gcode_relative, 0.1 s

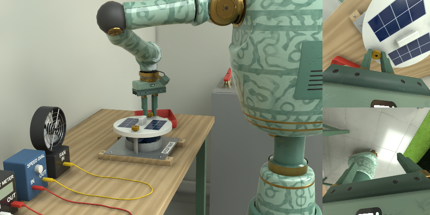R 372 -293 -9, 0 0 -100, 0 -100 0, 110. L 264 404 117, 0 0 -100, -23 97 0, 24. Base. Camera -1179 735 545, 93 -24 -27, -25 -97 -1

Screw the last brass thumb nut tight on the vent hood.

T2 G91 G1 X-0.4 Y0.0 Z0.0 A0.1 B0.1 C-12.9 S0.0
